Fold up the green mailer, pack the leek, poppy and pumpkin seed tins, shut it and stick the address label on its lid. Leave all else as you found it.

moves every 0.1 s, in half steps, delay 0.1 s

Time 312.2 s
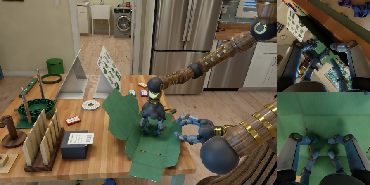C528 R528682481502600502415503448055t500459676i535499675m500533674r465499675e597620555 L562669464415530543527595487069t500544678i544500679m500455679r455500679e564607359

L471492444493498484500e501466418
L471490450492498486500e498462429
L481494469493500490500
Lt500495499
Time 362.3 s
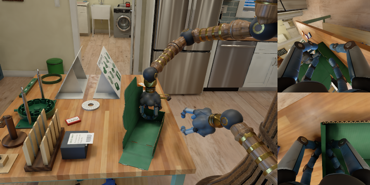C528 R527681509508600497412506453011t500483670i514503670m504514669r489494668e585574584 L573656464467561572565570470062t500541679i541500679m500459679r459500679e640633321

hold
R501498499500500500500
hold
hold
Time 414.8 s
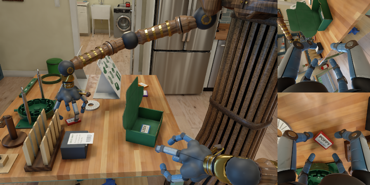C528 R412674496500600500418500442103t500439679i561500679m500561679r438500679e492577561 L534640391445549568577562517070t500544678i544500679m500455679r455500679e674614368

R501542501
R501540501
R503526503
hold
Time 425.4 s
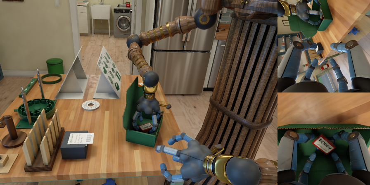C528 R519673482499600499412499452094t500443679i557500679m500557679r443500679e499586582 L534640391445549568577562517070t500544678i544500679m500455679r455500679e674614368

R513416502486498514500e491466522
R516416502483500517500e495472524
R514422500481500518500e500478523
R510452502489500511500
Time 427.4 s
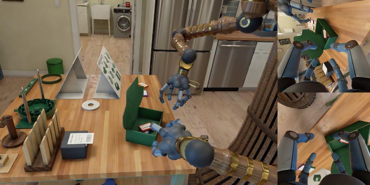C528 R559651507481598493402480494094t500443679i557500679m500557679r443500679e577578615 L532640420479549585577562483070t500544678i544500679m500455679r455500679e650614341

B475535444
B480529454
B485522465
R500500503 B490513477
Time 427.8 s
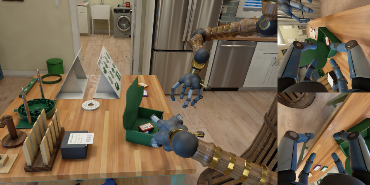C528 R575651511480598496402480509094t500443679i557500679m500557679r443500679e613578615 L534640430493549587573562471070t500544678i544500679m500455679r455500679e637614333

B496505491
hold
hold
hold
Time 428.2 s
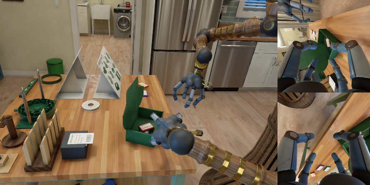C528 R577651513480598497403480512094t500443679i557500679m500557679r443500679e621578614 L534640432496549587572562469070t500544678i544500679m500455679r455500679e634614331

hold
hold
hold
hold
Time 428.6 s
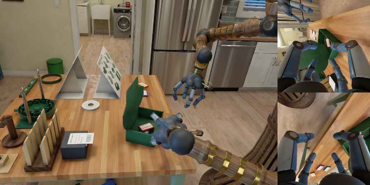C528 R578651512480598497403480512094t500443679i557500679m500557679r443500679e621578614 L535640432495549587572562469070t500544678i544500679m500455679r455500679e634614331

hold
R481500541499488499500t500495500i505500500m500505500r495500500
R459500581500478497500
R452500600499474496500
R452500597499474496500e547444546
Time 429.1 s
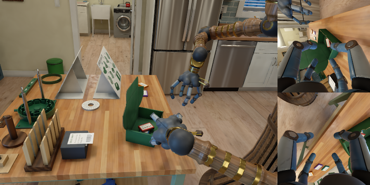C528 R572651523482598495402482501102t500439679i560500679m500560679r440500679e629570622 L534640432495549587572562469070t500544678i544500679m500455679r455500679e634614331

R450500595497474497500e539448535
R449500594500474497500e535456530
R450500595500474497500e525462520
R452500594500474497500e517466514
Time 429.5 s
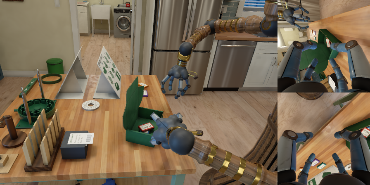C528 R562652541486599491403484484103t500438679i561500679m500561679r439500679e635562628 L535640432495549587572562469070t500544678i544500679m500455679r455500679e634614331

R452500594500476497500
R452502594500480497500
R453504593501488499500
R452506591503494500500e492494497
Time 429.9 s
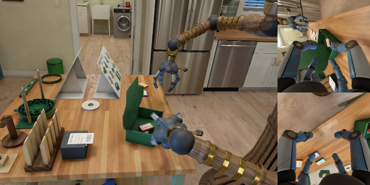C528 R550652564491599488407487465103t500438679i561500679m500561679r439500679e639556631 L535640432495549587572562469070t500544678i544500679m500455679r455500679e634614331

R453508590506498500500e487494496
R455510591506504500500e486500494
R455514591507512502500e485504493
R455516591510518502500e479504490
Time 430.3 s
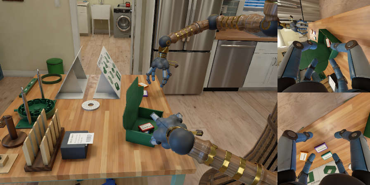C528 R539655585492599491407489466103t500438679i561500679m500561679r439500679e637556630 L534640432495549587572562469070t500544678i544500679m500455679r455500679e634614331

R456516590510522502500e473508487
R456516590510524502500e472508485
R456516590508524503500e471512484
R455518588508524503500e464514480
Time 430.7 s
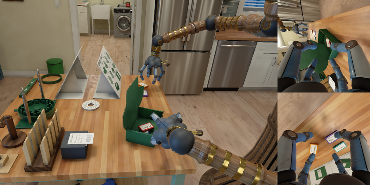C528 R530658603491600497403490478103t500438679i561500679m500561679r439500679e634557628 L535640432495549587572562469070t500544678i544500679m500455679r455500679e634614331

R455518588511524503500e464514477
R458514583511524503500e458516474
R475508549e471510481
R494502514
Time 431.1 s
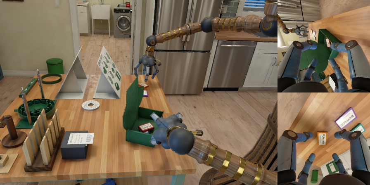C528 R519663624490599505401490497103t500438679i561500679m500561679r439500679e626560623 L534640432495549587572562469070t500544678i544500679m500455679r455500679e634614331

R501498499503502503500
R503496497
hold
hold
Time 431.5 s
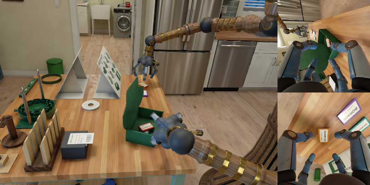C528 R519663625489599506401489497103t500438679i561500679m500561679r439500679e626560624 L535640432495549587572562469070t500544678i544500679m500455679r455500679e634614331

hold
hold
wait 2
R499532499496500490500
R496566499490498481500
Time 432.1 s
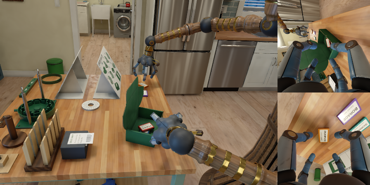C528 R519665625492600505400492498104t500438679i561500679m500561679r439500679e624562622 L535640432495549587572562469070t500544678i544500679m500455679r455500679e634614331

R496572496490498484500
R500560497497500491500
R504548499500500497500e474528470
R504538499e478520477
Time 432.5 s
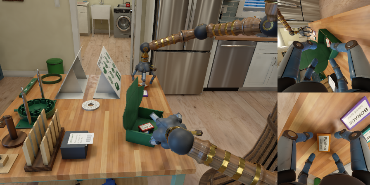C528 R518679624500600500400500497104t500438679i561500679m500561679r439500679e616570614 L534640432496549587572562469070t500544678i544500679m500455679r455500679e634614331

R503520500e485514484
hold
hold
hold
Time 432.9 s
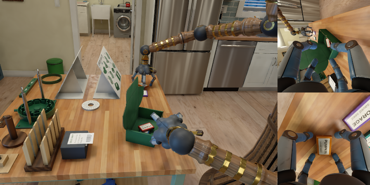C528 R518682624500600500400500497103t500438679i561500679m500561679r439500679e615572612 L535640432495549587572562469070t500544678i544500679m500455679r455500679e634614331

Rt500505500i495500500m500495500r505500500
Rt500511500i489500500m500490500r511500500
Rt500512500i488501500m500488500r512500500
Rt500512500i488500500m500488500r512500500
Rt500512500i488500500m500489500r512500500
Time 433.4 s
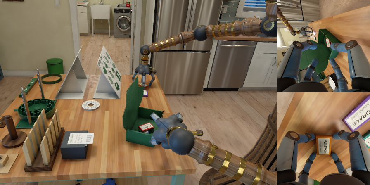C528 R518682624500600500400500497086t500448679i554500679m500553679r446500679e615572612 L535640432495549587572562469070t500544678i544500679m500455679r455500679e634614331

Rt500512500i489500500m500489500r512500500
Rt500503499i497500499m500497499r503500499
Rt500507496i488499495m499488495r509501496
Rt500513494i480498492m499479492r517502493
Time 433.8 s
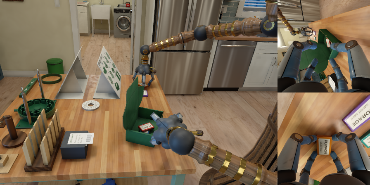C528 R518682624500600500400500497073t500455680i549501680m501548680r454499680e615572612 L535640432495549587572562469070t500544678i544500679m500455679r455500679e634614331

Rt500515494i477498492m499478492r520503493
Ri482495494r517504494
Ri485491495m494484494r515507494
Ri486488495m492484494r513509495
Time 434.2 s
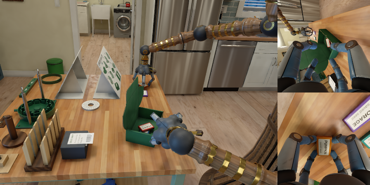C528 R519682624501600500400501497067t500456678i543506677m505542677r459495677e614572612 L535640432495549587572562469070t500544678i544500679m500455679r455500679e634614331

hold
Ri486487495m491484494r512511495
R501476499501500504500
R501434499504500510500i486486495m490484494r513512495
R504402496508500514500t500515494i486485494m489484494
R509394486508498514500e542436546
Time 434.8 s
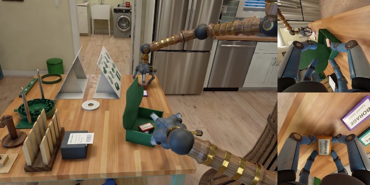C528 R518676624497600502400498497067t500456678i543504677m505542677r459496676e618568616 L534640432496549587572562469070t500544678i544500679m500455679r455500679e634614331

R512406466505496511500t500514495i486484494m488484494r513513495e533442534
R515426441504494510500e524454524
R518454415501492507500i486484495m487484494r513514495e517472514
R521476404499492504500e506484506
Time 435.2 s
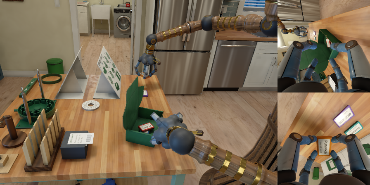C528 R520655615487599508401487493067t500456678i543504677m505543677r458496677e629554626 L535640432495549587572562469070t500544678i544500679m500455679r455500679e634614331

R524490401499492501500m486484494r513515495e496494499
R524496399497490500500e489500494
R524498396497490500500m485483493r513515495e486506491
R524498399497490500500e480506488
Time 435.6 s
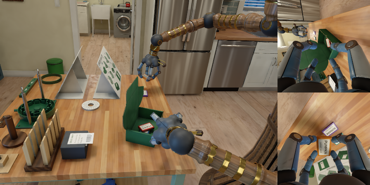C528 R525653596485599506402485487067t500456678i543504677m504543677r458497677e629552627 L535640432496549587572562469070t500544678i544500679m500455679r455500679e634614331

R524498399497490500500e479506487
R524498399497490500500e473504484
R524498399497490500500e472506483
R524498401499490501500e469510480
